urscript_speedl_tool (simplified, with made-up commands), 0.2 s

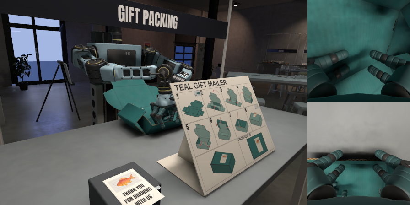R 69 301 777, 10 99 -5, -79 5 -61, 64, tips 19 -40 123, 19 40 123, -19 40 124, -19 -40 124. L 32 335 922, -45 83 -34, -65 -56 -51, 38, tips 19 27 112, 19 -27 111, -19 -27 111, -19 27 111. Base. Camera 349, 1 26 97, 100 -3 0

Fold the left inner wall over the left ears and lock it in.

right: speedl(in_tool([-0.032, -0.006, -0.009, 0.00, 0.00, 0.00]), a=5)
right: rq_move(110)
right: set_thumb([0.000, 0.000, 0.000])
right: set_index([0.000, 0.000, 0.000])
right: set_middle([0.000, 0.000, 0.000])
right: set_ring([0.000, 0.000, 0.000])
left: speedl(in_tool([-0.001, -0.003, 0.002, 0.00, 0.00, 0.00]), a=5)
left: rq_move(168)
left: set_thumb([0.000, 0.000, 0.000])
left: set_index([0.000, 0.000, 0.000])
left: set_middle([0.000, 0.000, 0.000])
left: set_ring([0.000, 0.000, 0.000])
set_base([0.000, 0.000, 0.00])
